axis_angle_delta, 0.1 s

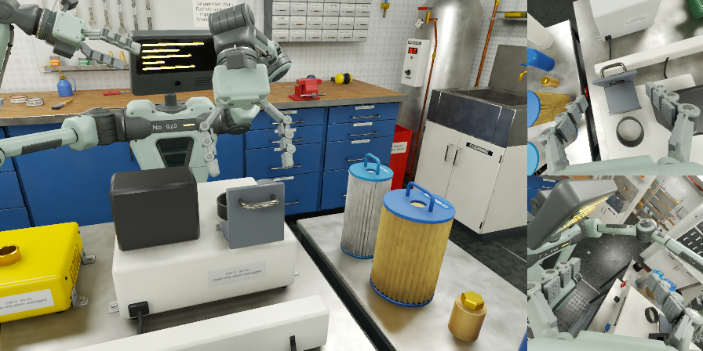R 335 -97 357, -19 89 -41, 87 34 35, 116. L 765 74 233, 53 -1 -85, -4 -100 -2, 105. Camera 1268 -69 450, -87 28 -40, 30 95 1

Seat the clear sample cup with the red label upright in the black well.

right position: 0.0 0.0 0.0; rotation: -0.82 -0.40 -0.41 0.1
left position: -3.4 1.7 -1.1; rotation: 0.10 0.35 -0.93 5.7; gripper: 8.5
